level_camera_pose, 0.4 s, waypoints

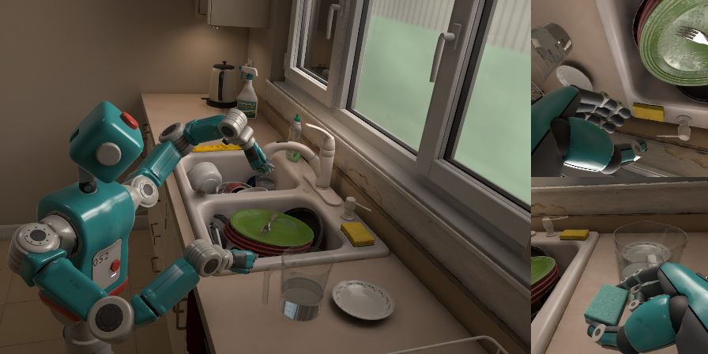R 7 631 927, 3 57 82, 100 -2 -3, 21, tips 10 10 82, 10 52 82, 4 29 44, -6 27 39, -14 27 35. L 49 512 1215, 63 42 66, -20 -73 65, 22, tips 10 -15 82, 14 -47 83, 3 -47 83, -8 -47 80, -19 -49 72. Camera 768, 4 41 91, 100 -9 0
R502658482503557582600498497021t500500500i500500500m500500500r500500500l500500500 L512628554563542566480427565022t500500500i500500500m500500500r500500500l500500500

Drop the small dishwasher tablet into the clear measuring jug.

R510644481523550583597497475005t500507499i501493499l501500500 L514639556543562565464445576022r500501500
